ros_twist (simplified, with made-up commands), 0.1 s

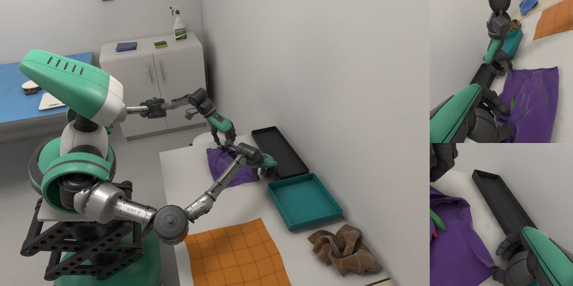R 712 -138 17, 0 0 -100, 84 54 -1, 20, tips 15 29 124, 21 65 125, 4 64 125, -13 64 122, -27 67 109. L 605 25 76, 3 -3 -100, -73 69 -4, 20, tips 15 -29 124, 21 -65 125, 4 -64 125, -13 -65 122, -28 -66 110. Base. Camera 399 -846 802, 15 77 -63, 97 -24 -5

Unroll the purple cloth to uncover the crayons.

right_twist: {linear: {x: -0.008, y: 0.010, z: 0.067}, angular: {x: 0.00, y: -0.08, z: -0.18}}
right_gripper: {position: 0.016}
right_thumb: {thumb_x: 0.000, thumb_y: 0.011, thumb_z: 0.000}
right_index: {index_x: 0.000, index_y: 0.010, index_z: -0.001}
right_middle: {middle_x: 0.000, middle_y: 0.000, middle_z: 0.000}
right_ring: {ring_x: 0.000, ring_y: -0.030, ring_z: 0.000}
right_little: {little_x: 0.000, little_y: -0.020, little_z: 0.000}
left_twist: {linear: {x: 0.018, y: 0.056, z: -0.011}, angular: {x: 0.03, y: 0.04, z: 0.63}}
left_gripper: {position: 0.021}
left_thumb: {thumb_x: 0.000, thumb_y: 0.000, thumb_z: 0.000}
left_index: {index_x: 0.000, index_y: 0.000, index_z: 0.000}
left_middle: {middle_x: 0.000, middle_y: 0.000, middle_z: 0.000}
left_ring: {ring_x: 0.000, ring_y: 0.000, ring_z: 0.000}
left_little: {little_x: 0.000, little_y: 0.000, little_z: 0.000}
cmd_vel: {linear: {x: 0.000, y: 0.000}, angular: {z: 0.00}}
